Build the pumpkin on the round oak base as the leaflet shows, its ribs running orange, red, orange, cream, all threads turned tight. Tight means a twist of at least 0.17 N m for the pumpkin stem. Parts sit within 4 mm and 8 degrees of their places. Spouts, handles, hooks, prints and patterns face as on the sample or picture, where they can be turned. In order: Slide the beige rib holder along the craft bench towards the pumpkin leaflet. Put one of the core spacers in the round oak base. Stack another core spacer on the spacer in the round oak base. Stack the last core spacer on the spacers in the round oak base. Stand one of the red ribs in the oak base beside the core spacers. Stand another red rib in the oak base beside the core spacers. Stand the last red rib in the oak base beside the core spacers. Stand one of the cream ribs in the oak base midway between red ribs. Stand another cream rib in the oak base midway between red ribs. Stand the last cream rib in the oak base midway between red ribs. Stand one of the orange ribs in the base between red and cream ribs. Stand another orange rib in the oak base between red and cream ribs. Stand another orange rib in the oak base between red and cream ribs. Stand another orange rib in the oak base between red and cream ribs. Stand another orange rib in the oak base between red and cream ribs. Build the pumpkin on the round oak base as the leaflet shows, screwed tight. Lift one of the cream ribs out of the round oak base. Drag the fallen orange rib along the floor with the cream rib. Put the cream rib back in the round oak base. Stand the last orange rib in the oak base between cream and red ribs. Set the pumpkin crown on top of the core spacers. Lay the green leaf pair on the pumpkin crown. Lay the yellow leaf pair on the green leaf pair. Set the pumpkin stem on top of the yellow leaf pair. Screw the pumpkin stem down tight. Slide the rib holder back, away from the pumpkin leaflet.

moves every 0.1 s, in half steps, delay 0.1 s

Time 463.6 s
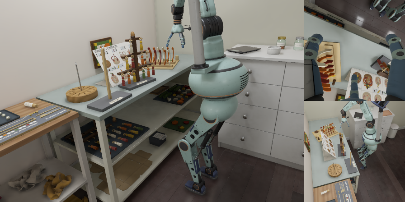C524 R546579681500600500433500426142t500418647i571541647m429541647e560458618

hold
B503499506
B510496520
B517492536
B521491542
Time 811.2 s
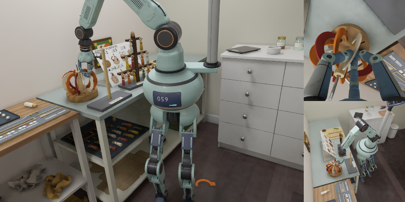C524 R397594574485598511456503410001t500489646i505503646m493503646e459469541

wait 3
Rt500511494i493492495m505493496
Rt500500501i499500500m501500500
Rt500498500i502501500m498501500
Rt500496500i504502500m496502500
hold
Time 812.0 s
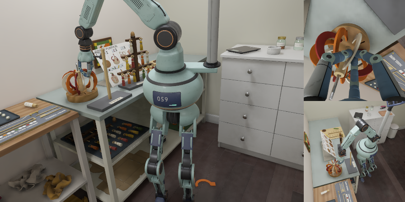C524 R397594574485598511456503410004t500487647i506505647m492505646e459469541

hold
Rt500501500i504502500m498501500
Ri504502500m498501500
Rt500501500m498501500
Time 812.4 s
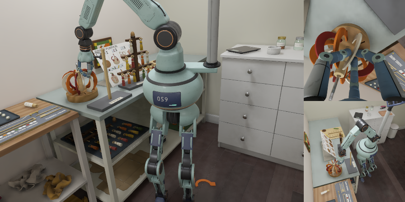C524 R397594574485598511456503410011t500484646i509506646m489506646e459469541

hold
R500490500m499501500
R502476500i501500500
R501460496t500488500i511506500m489507500
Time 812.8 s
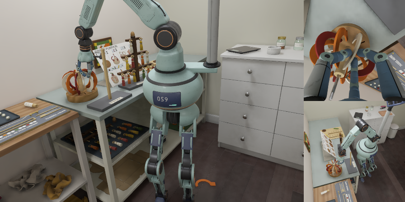C524 R397593574485598511456503410014t500485646i513508646m487507646e460468541

R498446490500502498500t500487500i512506500
R487436474500508498500
R473434456497516496500
R470446441497524496500
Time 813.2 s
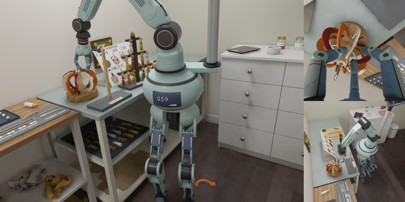C524 R396582571486598511454503411037t500473646i523513646m478513646e464464538

R475462432495528497500
R490482425496530499500
R507500419496532503500
R523512418497534507500
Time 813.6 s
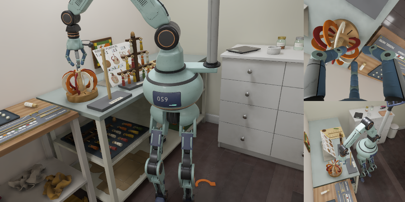C524 R392574554490599511435502424040t500472646i524514646m476514646e467462529

R535520418495534507500
R540524423495530507500
R539524436495524507500
R531520451495520507500
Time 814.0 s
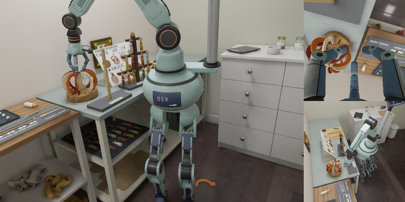C524 R398578539488599511420497440040t500472646i525514646m476514646e471460523

R522514465497514505500
R512508479498508502500
R504504491
hold
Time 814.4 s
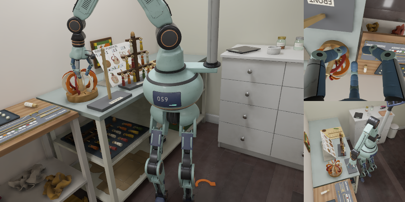C524 R403581531485598511414493449040t500472646i525514646m476514646e474459519

hold
hold
B501503500
B502507500
B504513500
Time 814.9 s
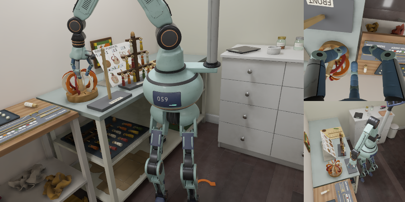C524 R403581531485598511414493449040t500472646i525514646m476514646e474459519

B506518500
B507523500
B508527500
B509530500
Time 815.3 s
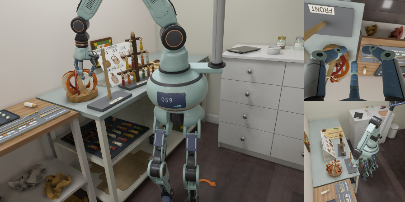C524 R410581526485598511414493449040t500472646i525514646m476514646e480459515

B511533500
B511535500
B511536500
B511537500
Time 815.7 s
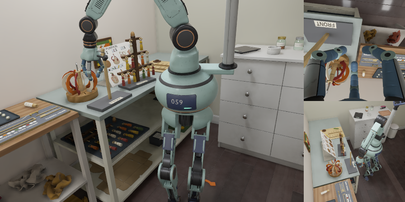C524 R422581518485598511414493449040t500472646i525514646m476514646e493459507

B511537500
B511535500
B511533500
B510529500
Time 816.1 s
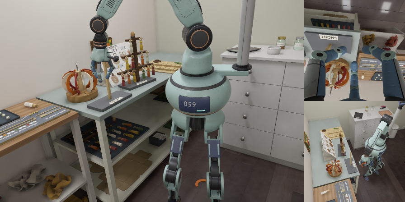C524 R436581509485598511414492449040t500472646i525514646m476514646e507459498

B508526500
B506522500
B505518500
B504513500
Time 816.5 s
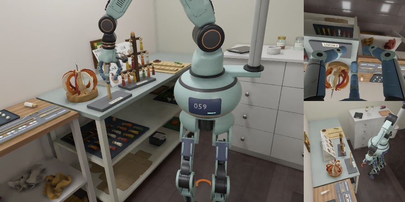C524 R447581502485598511414492449040t500472646i525514646m476514646e518459490

B503508500
B501503499
B500500497
B500499494
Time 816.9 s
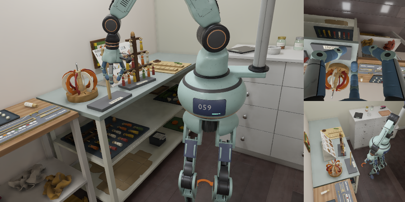C524 R449581500485598511414492449040t500472646i525514646m476514646e520459489

B500500490
B500501485
B500501481
B500500477
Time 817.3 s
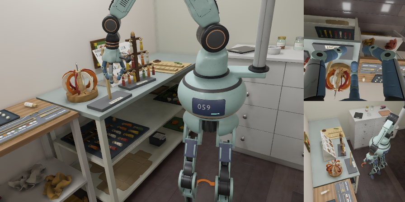C524 R450581504486598511412493453040t500472646i525514646m476514646e520459491

B500500473
B500500470
B500500466
B500500462
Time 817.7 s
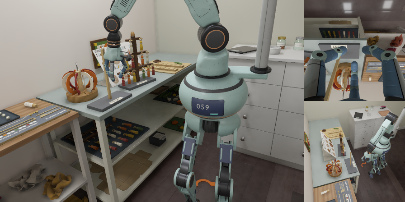C524 R450581512486598512409493459040t500472646i525514646m476514646e520459493

B500500459
B500500454
B500500451
B500500449
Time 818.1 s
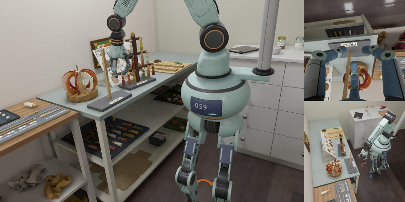C524 R453581526488598514405492471040t500472646i525514646m476514646e520459499

B500500445
B500500441
B500500439
B500500436
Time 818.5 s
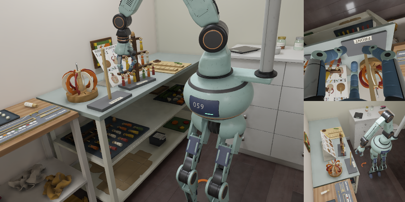C524 R461581546491598516401492489040t500472646i525514646m476514646e521459508

B500500434
B500500431
B500500428
B500500426
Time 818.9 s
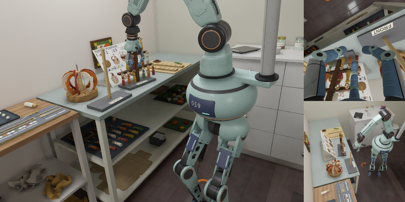C524 R474581566494598517401492510040t500472646i525514646m476514646e525459516

B500500425
B500500422
B500500421
B500500418
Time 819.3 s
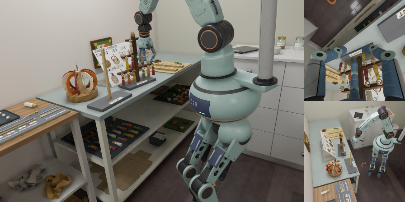C524 R490581583498598518405492529040t500472646i525514646m476514646e529459523

B500500417
B500500416
B500500415
B500500414
